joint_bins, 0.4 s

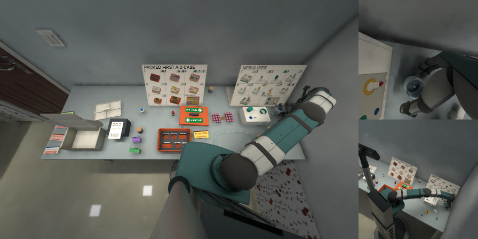R joints 39 78 39 63 69, 611 -392 52, 18 57 -80, -25 -76 -60, 70, tips 15 4 124, 24 89 126, 6 89 126. Torso joints 694. Base. Camera -3 190 822, 38 12 -92, 29 -96 0

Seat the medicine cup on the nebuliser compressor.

128 130 126 128 128 163 128 132 128 128 126 128 128 124 128 128 128 128 128
